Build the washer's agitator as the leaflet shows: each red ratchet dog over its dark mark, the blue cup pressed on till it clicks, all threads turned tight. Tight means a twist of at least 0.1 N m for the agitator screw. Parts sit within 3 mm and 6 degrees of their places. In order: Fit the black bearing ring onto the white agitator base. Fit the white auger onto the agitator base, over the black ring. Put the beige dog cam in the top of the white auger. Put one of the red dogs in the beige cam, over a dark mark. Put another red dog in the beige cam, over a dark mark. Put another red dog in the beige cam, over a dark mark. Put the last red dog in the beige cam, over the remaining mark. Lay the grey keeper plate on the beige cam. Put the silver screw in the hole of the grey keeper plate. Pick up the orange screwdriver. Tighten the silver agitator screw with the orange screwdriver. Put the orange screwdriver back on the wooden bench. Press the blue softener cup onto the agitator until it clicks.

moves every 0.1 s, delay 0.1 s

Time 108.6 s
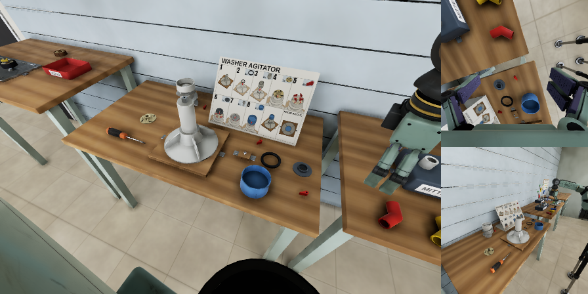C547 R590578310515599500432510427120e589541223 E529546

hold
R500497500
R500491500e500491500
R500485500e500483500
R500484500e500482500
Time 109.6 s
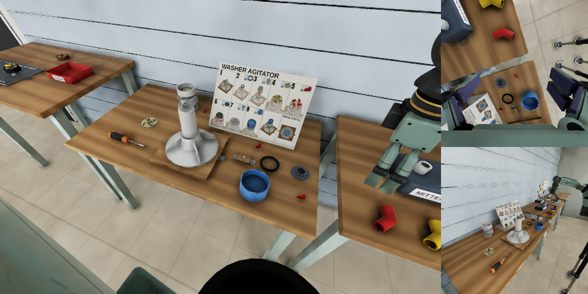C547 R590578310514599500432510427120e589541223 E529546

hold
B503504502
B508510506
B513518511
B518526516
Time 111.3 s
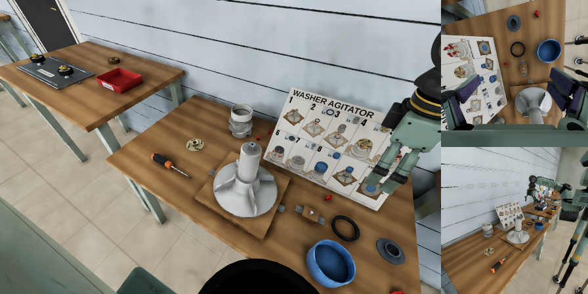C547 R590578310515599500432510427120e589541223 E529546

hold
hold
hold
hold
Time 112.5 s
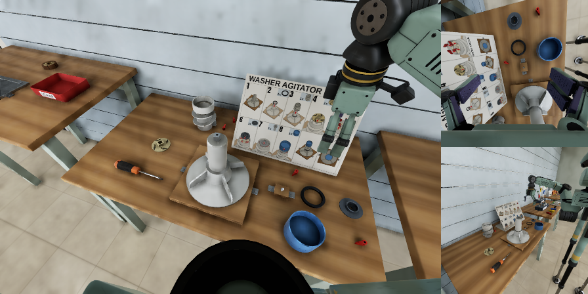C549 R567577330514599504452510413120e588540245 E515549

hold
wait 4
B499503498
B499507495
B499512493
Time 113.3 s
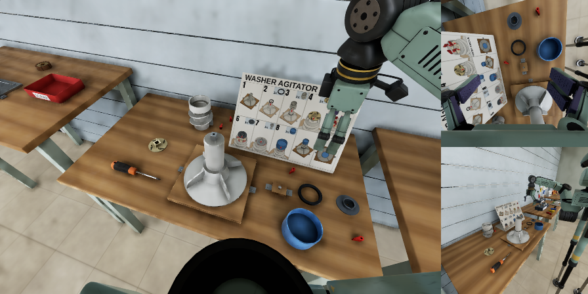C549 R567577330514599504453510412120e587540246 E514549

B499516491
B498520488
B497524486
B497528484
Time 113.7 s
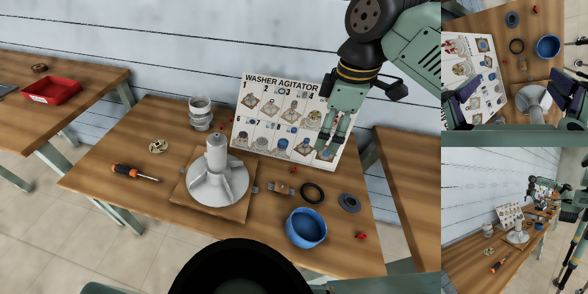C549 R567577330514599504453510412120e586540245 E514549

B498530483
B498533480
B497537478
B496539477
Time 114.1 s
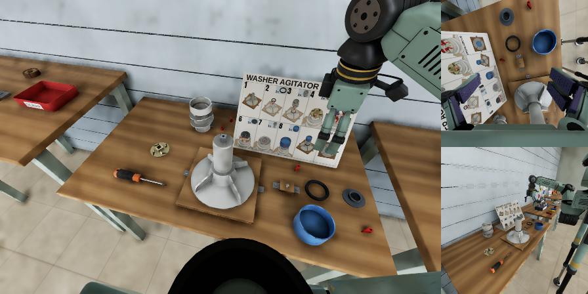C549 R567577330514599504453510412120e586540245 E514549

B496540476
B497542475
B497543475
B496544474
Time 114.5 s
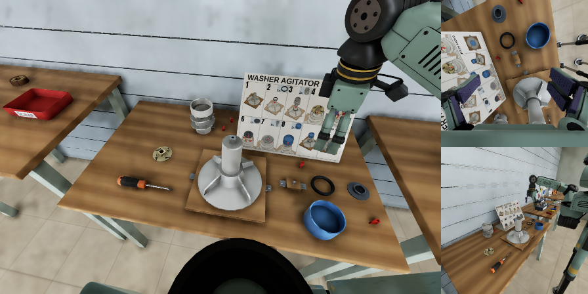C549 R567577330514599504453510412120e586540245 E514549

B496546473
B496545473
B497545473
B497544474
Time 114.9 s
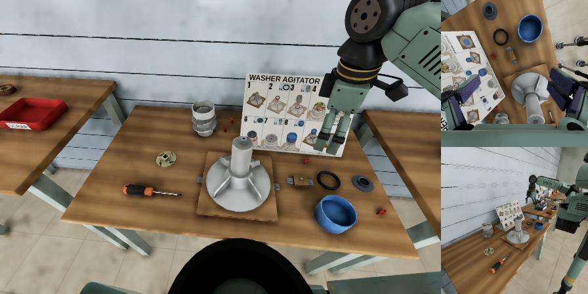C549 R567577330514599504453510412120e586540245 E514549

B496544475
B496542476
B497539477
B497537478
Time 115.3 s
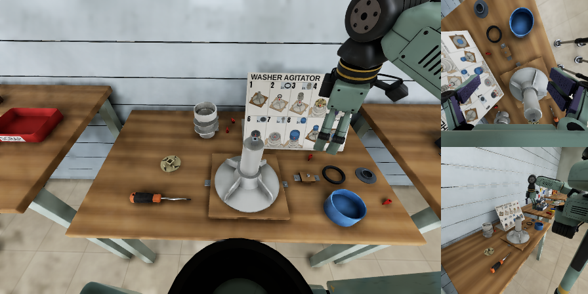C549 R567577330514599504453510412120e587540246 E514549

B497535479
B497533481
B498529483
B498525485
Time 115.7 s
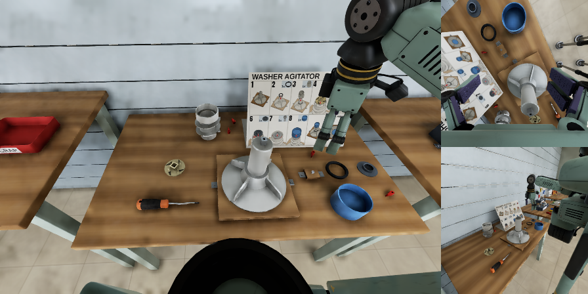C549 R567577330514599504453510412120e587540246 E514549

B498521487
B498517490
B498514492
B499510494
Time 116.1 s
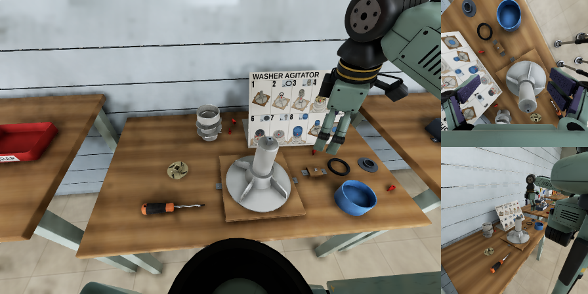C549 R567577330514599504453510412120e588540246 E514549

B500506496
hold
hold
hold
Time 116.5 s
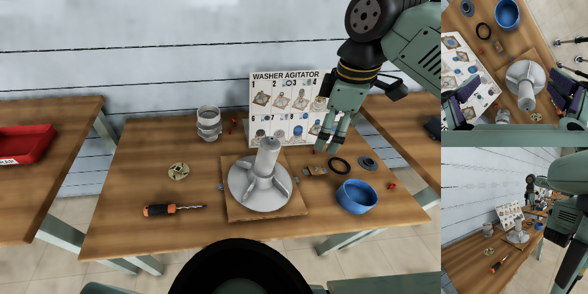C549 R567577330514599504453510412120e588540246 E514549

hold
hold
E488500
E468500
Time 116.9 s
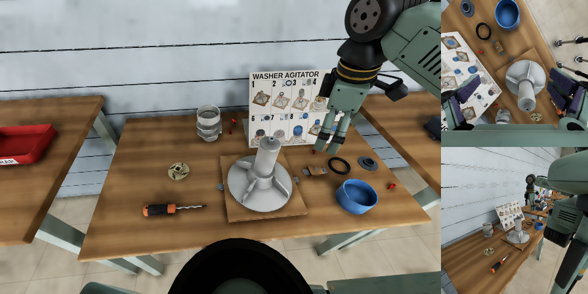C549 R566577331514599504453510412120e588540247 E514549

E450500
E450500
hold
hold
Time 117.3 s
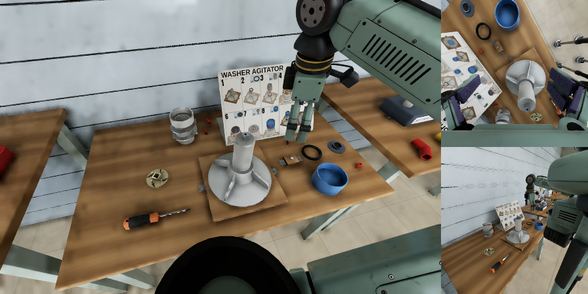C549 R546577341513599507471510405120e583540263 E503549

hold
hold
hold
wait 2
R505496505501497498500
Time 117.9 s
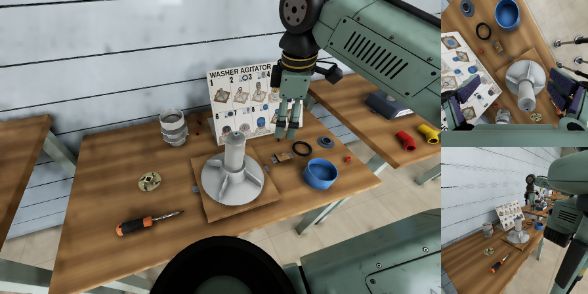C549 R543577342513599507473510404120e582540264 E502549

R513491511502493495476
R525485522504486490500
R535483532505480485500e497495505
R543497538506477481500e499500504
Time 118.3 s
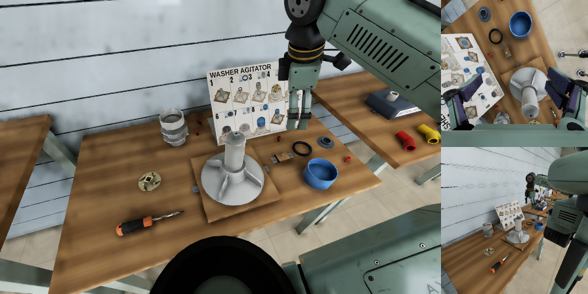C549 R553572351524596515493517402107e581539266 E502549

R545517540505475478500e503508501
R538539534504475476500e507516497
R527553524503477475500e509519495
R517560515502479476500e509519495
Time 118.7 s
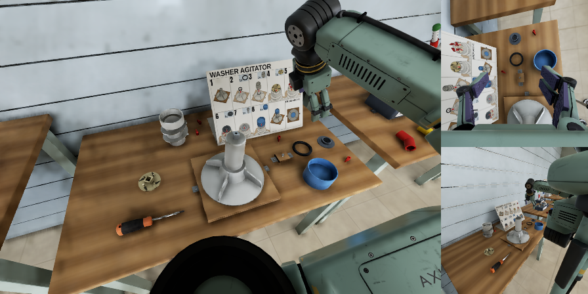C549 R569585365545583531533517407096e584544266 E502549

R511562510500481477500e508519498
R508559507499483479500e504516504
R507558506499485480500
R508554507499488483500
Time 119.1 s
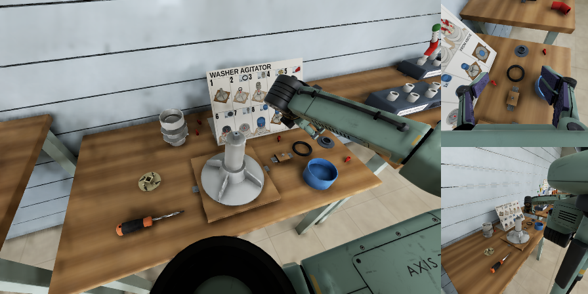C549 R574610368560567543558501418096e586552268 E502549

R509549508498491486500
R510542509498494490500
R510534508499496494500
R509522506500498497500
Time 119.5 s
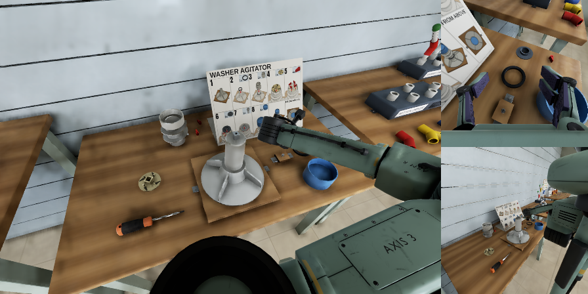C549 R578628372566558548565489424096e586560273 E502549

R506513504
R502505502
hold
hold
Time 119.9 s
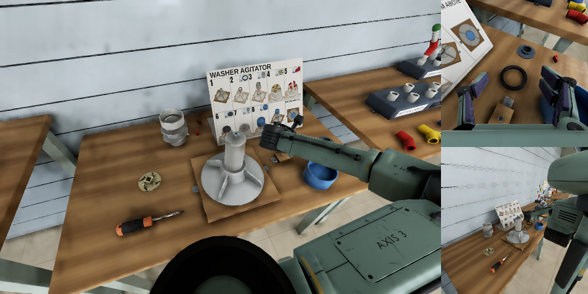C549 R580631373566557549565489425096e586562274 E502549

R502504501
R505509503
R509515506
R512519508500499499500
R513521509
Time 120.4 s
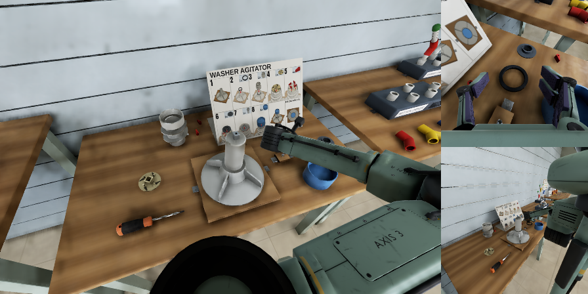C549 R582636375566557548565489425096e587566275 E502549

R512520509
R510517508
R507513506
R505509503
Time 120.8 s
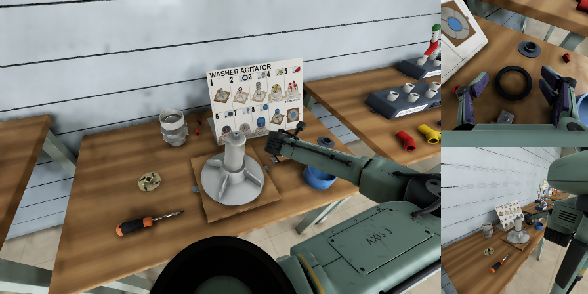C549 R587644379566557549565488425096e586571277 E502549

R503504502
hold
hold
R500500500500500500478
